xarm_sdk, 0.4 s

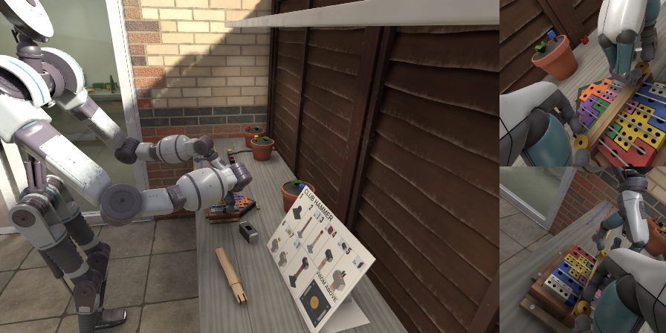R 715 -86 826, 1 0 -100, -7 100 0, 13, tips 24 34 133, 26 82 135, 9 54 93. L 718 90 825, -1 0 -100, -91 42 1, 13, tips 24 -34 133, 26 -82 135, 9 -54 93. Base. Camera 570 -1225 1571, 19 89 -42, 98 -20 2
right.set_servo_cartesian([714.7, -85.9, 826.3, 179.8, 0.6, -175.9])
right.set_gripper_position(94)
right.move_thumb(23.8, 34.4, 133.5)
right.move_index(25.8, 81.6, 135.2)
right.move_middle(9.0, 54.2, 92.6)
left.set_servo_cartesian([718.5, 90.2, 824.7, 179.4, -0.5, -114.6])
left.set_gripper_position(96)
left.move_thumb(23.8, -34.0, 133.0)
left.move_index(25.8, -81.7, 135.3)
left.move_middle(8.9, -53.9, 92.7)
base.move(0.0, 0.0, 0.0)

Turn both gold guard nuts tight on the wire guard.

right.set_servo_cartesian([713.6, -82.6, 827.6, 179.9, 0.2, -136.2])
right.set_gripper_position(61)
right.move_thumb(24.5, 37.2, 132.6)
right.move_index(26.3, 76.0, 134.3)
right.move_middle(8.9, 54.2, 91.8)
left.set_servo_cartesian([716.4, 90.4, 825.7, 180.0, 0.1, -74.4])
left.set_gripper_position(72)
left.move_thumb(24.1, -36.2, 132.3)
left.move_index(26.1, -77.0, 134.4)
left.move_middle(8.9, -53.9, 92.0)
base.move(0.1, 0.1, 0.0)
